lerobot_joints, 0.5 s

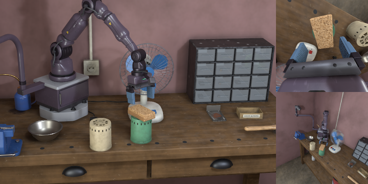R joints -3 35 0 97 -3 42 18, 456 20 187, 12 -3 -99, -22 -98 0, 94. Camera 1542 -1402 923, -57 73 -37, 79 62 1
{"j1.pos": -3.2, "j2.pos": 34.6, "j3.pos": 0.0, "j4.pos": 97.0, "j5.pos": -2.8, "j6.pos": 41.9, "j7.pos": 18.0, "grip.pos": 100}

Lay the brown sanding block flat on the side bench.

{"j1.pos": -2.9, "j2.pos": 37.5, "j3.pos": -0.3, "j4.pos": 100.0, "j5.pos": -2.8, "j6.pos": 36.0, "j7.pos": 18.2, "grip.pos": 100}
